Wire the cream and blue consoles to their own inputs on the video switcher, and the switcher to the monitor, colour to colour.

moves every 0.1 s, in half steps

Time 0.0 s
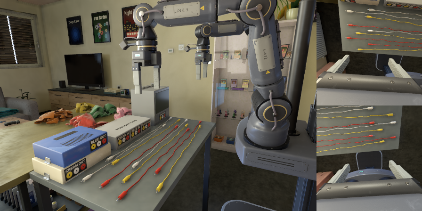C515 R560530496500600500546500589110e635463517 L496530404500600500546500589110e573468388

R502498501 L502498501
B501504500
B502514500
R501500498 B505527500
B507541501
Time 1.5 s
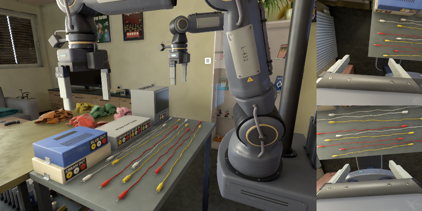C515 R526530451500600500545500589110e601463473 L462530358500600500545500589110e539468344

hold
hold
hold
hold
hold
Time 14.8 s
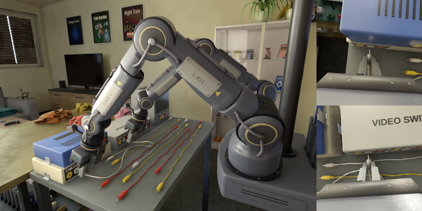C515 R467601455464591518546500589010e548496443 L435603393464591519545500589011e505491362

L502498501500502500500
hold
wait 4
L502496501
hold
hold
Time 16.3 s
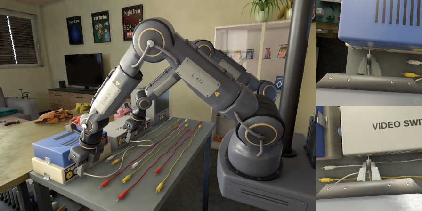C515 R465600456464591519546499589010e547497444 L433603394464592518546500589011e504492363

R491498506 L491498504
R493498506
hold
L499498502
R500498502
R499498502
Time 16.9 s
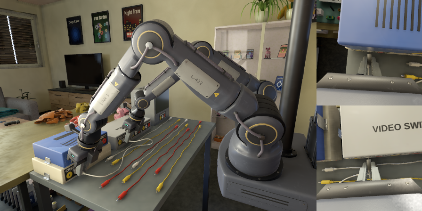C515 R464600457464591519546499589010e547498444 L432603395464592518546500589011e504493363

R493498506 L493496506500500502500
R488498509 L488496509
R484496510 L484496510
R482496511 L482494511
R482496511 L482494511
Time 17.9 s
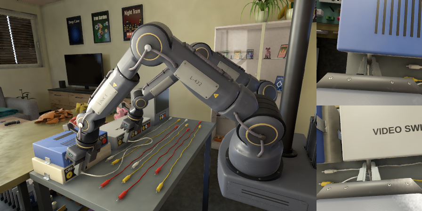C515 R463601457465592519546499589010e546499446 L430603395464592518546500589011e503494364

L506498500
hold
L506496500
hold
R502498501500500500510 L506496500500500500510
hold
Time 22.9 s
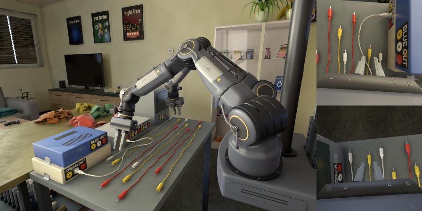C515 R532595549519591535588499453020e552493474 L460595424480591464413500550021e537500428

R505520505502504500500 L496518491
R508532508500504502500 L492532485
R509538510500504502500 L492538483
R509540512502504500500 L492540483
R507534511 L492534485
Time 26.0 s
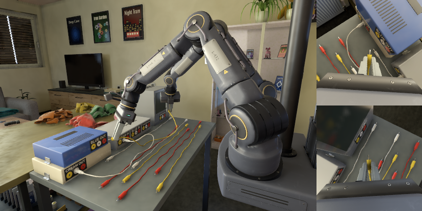C515 R516582519494591541599500514010e565477456 L458581420462591485463500593010e540480410

R457498416500464502500 L501498496500536500500
R459500417498464500500 L500498500500536500500
R457498418498462500500 L500498498500538500500
R455498416500462500500 L502498500500538500500
R456498414500462502500 L501498498500538500500
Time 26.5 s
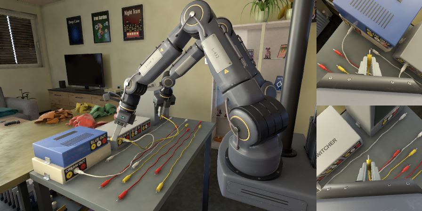C515 R504581497481591536588500547010e568475449 L458581420459591498497500600010e537475399

R457500416500464500500 L498500490502536500500
R457500416500462500500 L494500483502538500500
R455506418500462500500 L486502470500538500500
R454512423498464500500 L480504462500536500500
R450526432498464500500 L476508463500534500500
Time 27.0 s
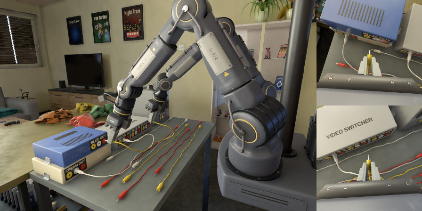C515 R492583475470591528567500574010e566477446 L455582414461591513531500595010e528473382

R450544447500464502500 L476512471500530500500
R455560476500468502500 L478520487500520500500
R463566501498474500500 L480522501500510500500
R467556516498486500500 L480518511
R470540520 L479512514
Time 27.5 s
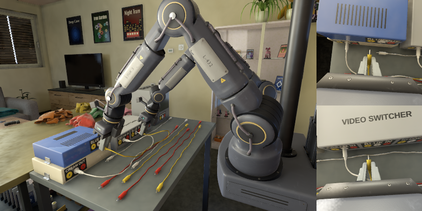C515 R481596469464591519547500588010e555487451 L449587411464591519545500589010e519478374

R477520514500498502500 L480506511
R484506510 L486502510
L493498506
L499498502
hold
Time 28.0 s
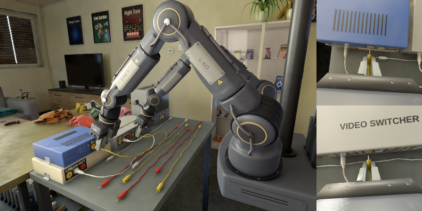C515 R475601472463591519546500589010e551490453 L445588413463591519545500589010e517480375

hold
hold
hold
R502498501 L504498501
R503500503 L505496503
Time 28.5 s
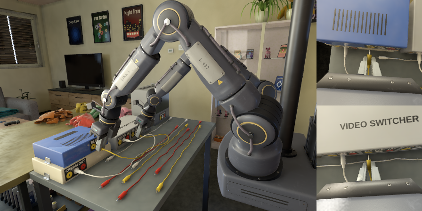C515 R476600472463591519546500589010e551490453 L445589413463591519545500589010e517480376

hold
hold
hold
R499498502500500498500 L498498500
R495498503 L495500503
R491498506 L491500506
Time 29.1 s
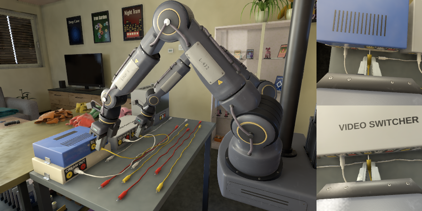C515 R475601472464591519546500589010e551491454 L444588413463591519545500589010e516481376

R489498507 L489498507
R489498507 L489496507
R491498506 L491498506
R493498506 L493498504500502502500
hold
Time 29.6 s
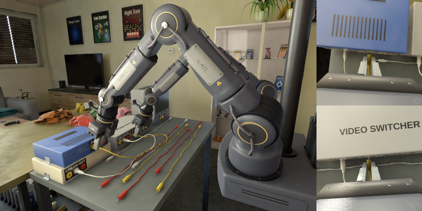C515 R472601473464591518546500589010e550493455 L442588415464591519546500589010e515482376

L499498502500500502500
hold
hold
R493498506 L493496504
R486496510 L485496508
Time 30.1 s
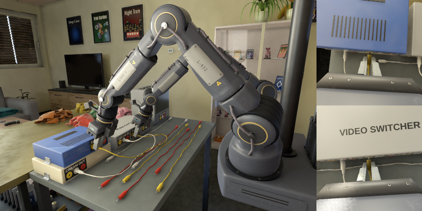C515 R472601473464592518546500589010e550493456 L442588415464591519546500589010e515482377

R482496511 L482496511
R479496514 L480496511
R480496511 L478494512
R480494511 L482494511
R486496510 L487496507
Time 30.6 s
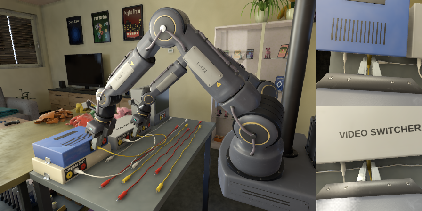C515 R471601474466592518546500589010e548495457 L440588415465592518546500589010e513484377

R493496506 L495496503
R499498502 L500496500
R502498501 L504498499
R502498501 L504498499
R502498501
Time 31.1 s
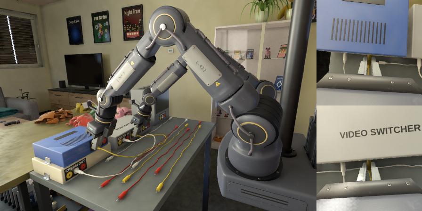C515 R471601474464592518546500589010e549493456 L440588415463591519546500589010e514483377

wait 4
L505496497
hold
hold
R502498501500500500510 L505496497500500500511
hold
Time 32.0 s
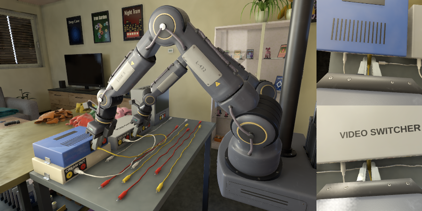C515 R471601474464591518546500589010e549493456 L440588415463591520546500589010e514483377

hold
hold
hold
hold
R506492499 L506494501
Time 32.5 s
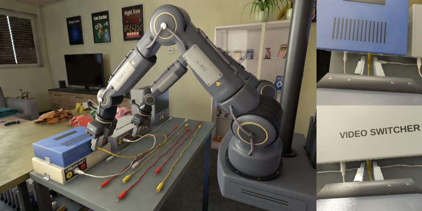C515 R471601474464591518546500589020e549493456 L441588415463591519546500589021e515482376

R515480501 L513482501
R530470519 L525472510
R547468550 L536468530
R556474577 L538474544
R556486591 L531486542
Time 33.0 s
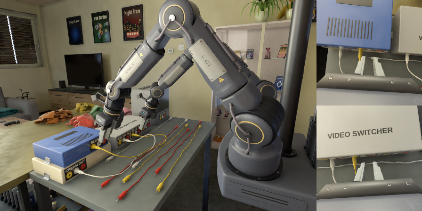C515 R480594483464591518546500589020e556486462 L447582420463591519546500589021e520478378

R553496596500500500487 L519496528498500500486
R551498597 L507498513
R552498594 L503498503500500498500
R552498594 L502498500
R551498597
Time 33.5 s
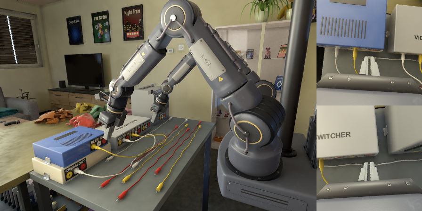C515 R494594511464591518546500589005e565483481 L449582424464591518546500589004e522477381

R551500597
R551500597
R550498595
R551498597 L503498503
R550498593 L509500512
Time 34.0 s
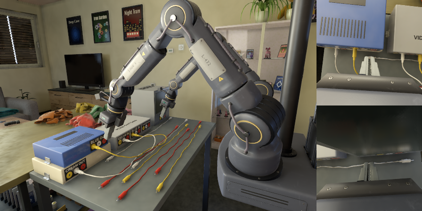C515 R507594537464591518546500589005e577485500 L450582425464591519546500589004e522477381

R550500593 L515512529
R550504595 L524528548
R539506575 L524544546
R525508543 L517554529
R511506518 L509552512
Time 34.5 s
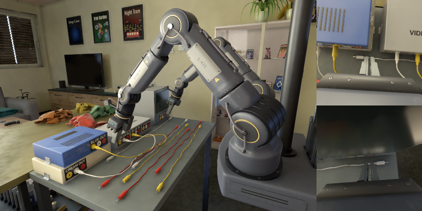C515 R517596556464591518546501589005e587490512 L454592434464591518546501589004e521481392

R503504505 L504536501
L501520498
hold
L502500500
hold
hold
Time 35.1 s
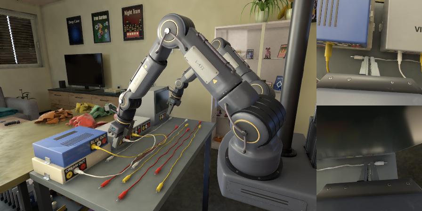C515 R517596556464591518546500589005e587490513 L455596434464591519546500589004e519484394

hold
hold
R501498496 L498498499
hold
L500500498
R500498498
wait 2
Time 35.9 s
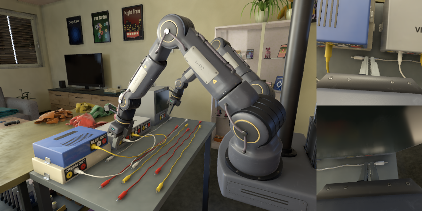C515 R517596556464591518546500589005e587490512 L454596434464591519546500589004e519484394

R498506499 L498506500
R494516499 L497516503
R488528503 L491530506
R486536503502500500500 L489538507
R486538503 L489540505
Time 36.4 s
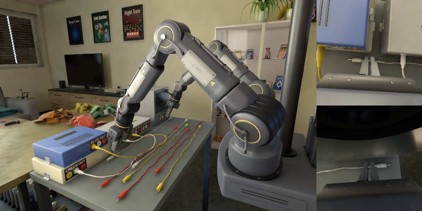C515 R515602557464591519546500589005e584494514 L452602436464591518546500589004e516489397

R492536500 L494536501
R513520493 L513520493
R533506484 L533506482
R544496477 L544498477
R542498477 L542500477
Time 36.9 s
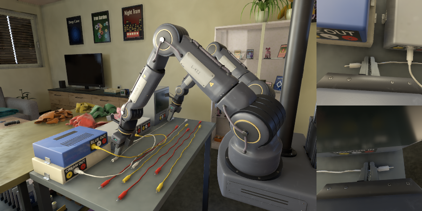C515 R518607555464591519546500589005e584495515 L456607434464591519546500589004e516489398

R533498482 L533500482
R524498488 L523498486500498500500
R513496493500506498500 L513498493500494500500
R505494497500512500500 L505494497500488500500
R500490498500522500500 L501492498500476500500
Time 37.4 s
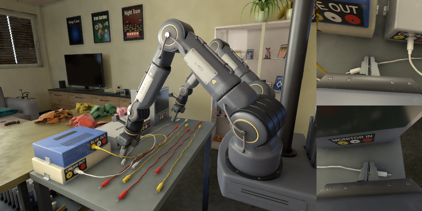C515 R524607552465591520548500588005e585491513 L462607431463591518543500590004e520487400

R502488500500532500516 L501488498500468500516
R501486498500538500500 L500486498500464500500
R501486498500538500500 L500486498500462500500
R500486498502538500500 L501488498500462500500
R502486500502538500500 L501486498500462500500
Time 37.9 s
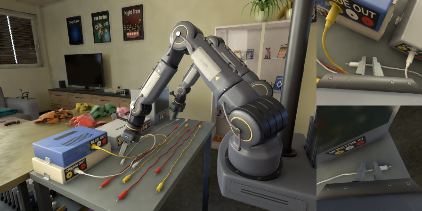C515 R524604552473591531575500566021e574488500 L462604431459591504510500599020e530487412

R501486498500536500500 L501486498500462500500
R502486500500536500500 L501488498500462500500
R502486500500538500500 L501488496500462500500
R504486499500540500500 L501486496500462500500
R504488499500538500500e466510463 L501486496500462500500
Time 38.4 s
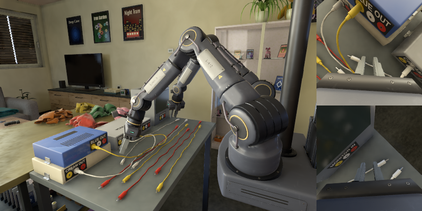C515 R525600552485591538593500537021e564487488 L462601430461591490475500597020e539491422

R504488499501538498500e469512466 L501488496500462500500
R504488501500538498500e469514466 L502488493500464502500
R506486501500536500500e470514468 L502488493500464500500
R506486501500538500500e472516472 L502488491500462500500
R506490501502538500500 L502490491498462500500
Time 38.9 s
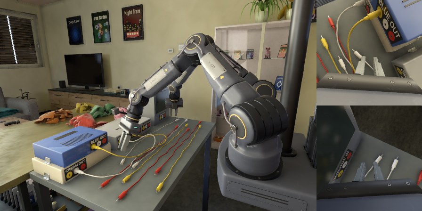C515 R526597553500592540600499502021e556490480 L462598429467591477443500582020e543496428

R509492502500538500500 L502490491500464500500
R511490501500536500500 L503492489500464500500
R511490501500536500500 L503492487500462500500
R509492502500536500500 L501492489500464500500
R507492502500532500500 L501492489500468500500
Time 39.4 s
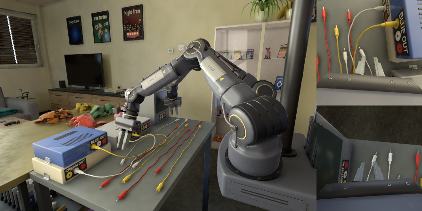C515 R528596553513592538595499468021e551495476 L463595427476591467419500558020e542501431

R507494502502526500500 L502494491500474500500
R506496501500516500500 L502496493500484500500
R504496499500508500500 L501498496500492500500
R504496499500504500500 L501498498500496500500
hold
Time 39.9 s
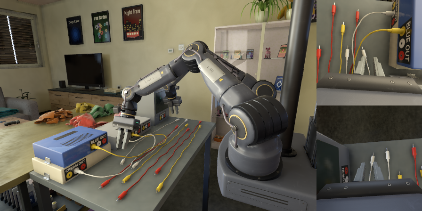C515 R529595554519591536589499455021e549498475 L463595426481591464411500546020e541503432

hold
R503504497500504500500 L503504495500492500500
R505510497500508500500 L506510492500484500500
R508518498500512500500 L507518488500474500500
R510522500502514501500 L509524485500468502500
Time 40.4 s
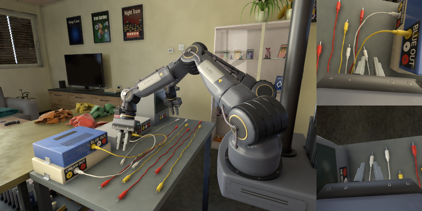C515 R530597554521591535587499450021e548499476 L464597424485591462407500536020e540505433

R513526501502516501500 L507526486500464502500
R513528501500514500500 L507526486500466500500
R512528505500510500500 L504530484500476500500
R510530506500506500500 L504532483500486500500
R510526506 L502526485
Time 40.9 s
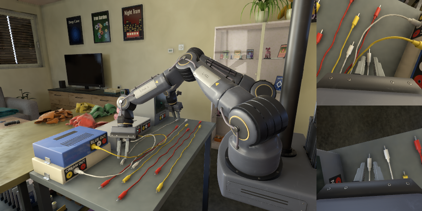C515 R532605555524591533581500441021e545505478 L465605421495591459401500512020e535512434

R505516505 L502516491500498500500
R502506501 L502508493
hold
hold
R501498498500500500479 L500498500502500500479
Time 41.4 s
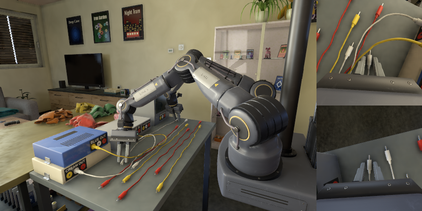C515 R533607556524591533581500441021e545507479 L465607419495591459401500511020e535513434

hold
hold
L501498498
hold
hold
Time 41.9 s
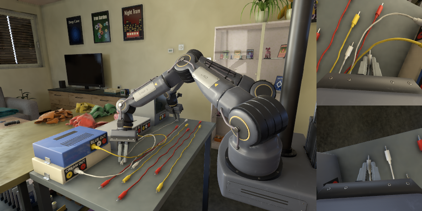C515 R533607556524591533581500441010e545507479 L465607420496591460401500511010e534513434

hold
hold
R499486496 L500486502500502500500
R496470491500496500500 L502470508500506500500
R490448484500486502500 L504450517500516500500
R486434477500476500500 L506436523500528500500
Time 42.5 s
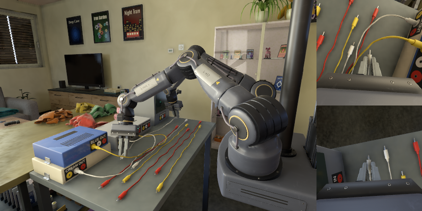C515 R531600554521591534585500447010e547502477 L465600422492591460402500519010e537509434

R483430473502472500500 L505432530500534500500
R482436469502470500500 L504436532500536500500
R479446464500470500500 L500446525500536500500
R475452457500470500500 L498452515500538500500
R472464447500470500500 L495464505500538500500
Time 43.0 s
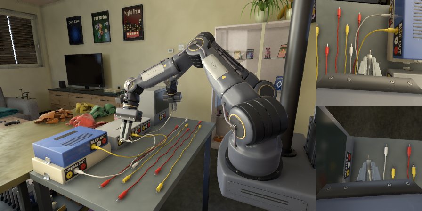C515 R525585544511591539596501472010e555489468 L465585429479591465414500551010e545498430

R471472439500468500500 L493474496500538502500
R470482437500468498500 L488482486500538502500
R470488435500470500500 L489488482500538500500
R470492437500470500500 L488492478500536500500
R470494435500468500500 L488494476500538500500
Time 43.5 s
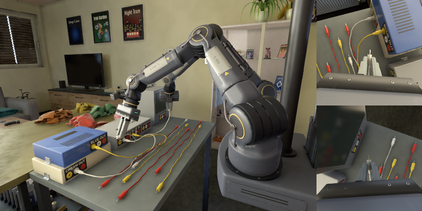C515 R517582528500591541600500501010e560482459 L462582425468591474437500577010e547489424

R472496435500470500500 L492498485500538500500
R472498435498470500500 L499498494500536500500
R470498435498468500500 L501498498500538500500
R472500437500470500500 L502498500500536500500
R472498435500470500500 L501500498500538500500
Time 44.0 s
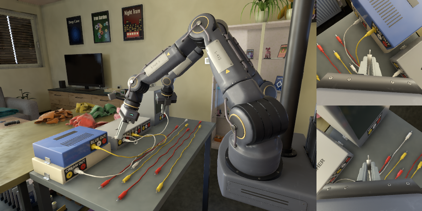C515 R509582511488591539596500529010e564478452 L461582424461591486467500594010e545482415

R472498435500470500500 L500498498500536500500
R470498435500468502500 L502498500502538500500
R472500435500468500500 L502498500502538500500
R472498435498468500500 L499498496500538500500
R472498435498468500500 L496498493500538500500
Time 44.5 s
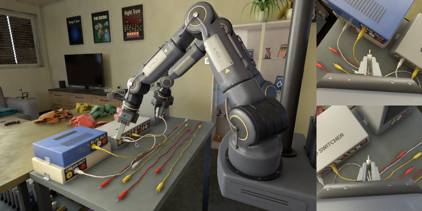C515 R502581496479591535585500553010e567476449 L461582424459591499498500600010e540476404

R470500435500470500500 L494500485500538500500
R470504437500470500500 L488502476500536500500
R468510438500470500500 L485502473500536500500
R468516444500468500500 L484504475500536500500
R463528451500468502500 L483508480500534500500
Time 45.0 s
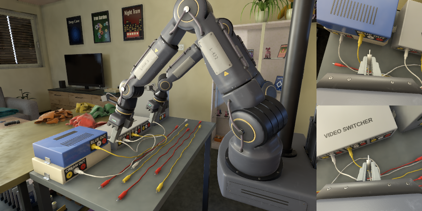C515 R493584479470591527566500575010e566477447 L458582418461591513531500595010e531473387

R462542462499468502500 L482514484500530500500
R465556484498470500500 L483518496502518500500
R468562506500474500500 L483522506500508500500
R469554516500484500500 L481520513
R469538518 L479512514
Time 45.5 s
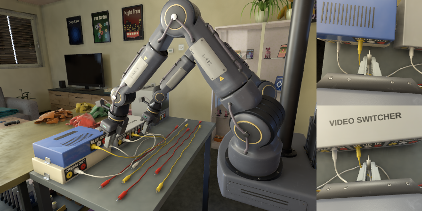C515 R483598476464591519547500588010e556486454 L452588418464591518546500589010e522477381

R475520514 L480504511
R484508510500498502500 L485500508
R493500506 L493500504
R500498502500500500500
hold
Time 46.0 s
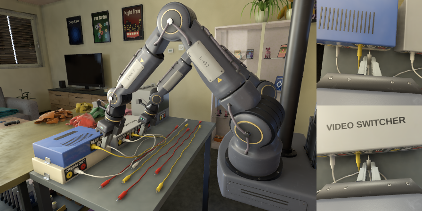C515 R479601478464591519546500589010e552489456 L448589419464591518545500589010e519480383

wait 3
L502496501
R502500501
hold
L502498501
hold
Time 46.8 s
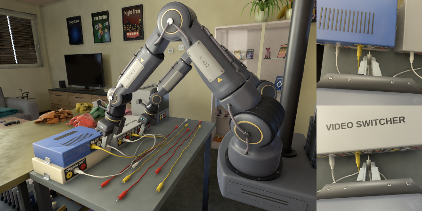C515 R479601478464591519546500589010e552489456 L448588420464591518545500589010e519480383

hold
R499496502 L500498502500502500500
R493496506 L497498505
R491496506 L493498506
R489498507 L489500507
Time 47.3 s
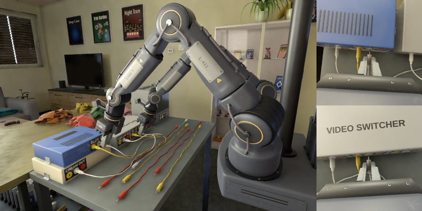C515 R477600479464591519546500589010e552490457 L447588421464591519546500589010e519480383

R489498507 L489498507
R491498506 L491498506
R493498506
hold
hold
hold
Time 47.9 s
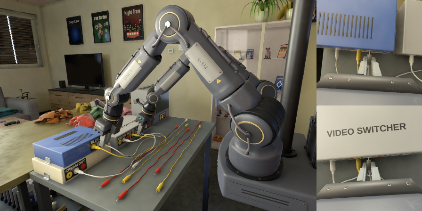C515 R476601480464592518546500589010e551491458 L446589421465592518546500589010e518481384

R493498506 L489496507
R486496510 L482496511
R482496511 L479496514
R481496513 L477494514
R482496511 L475494514
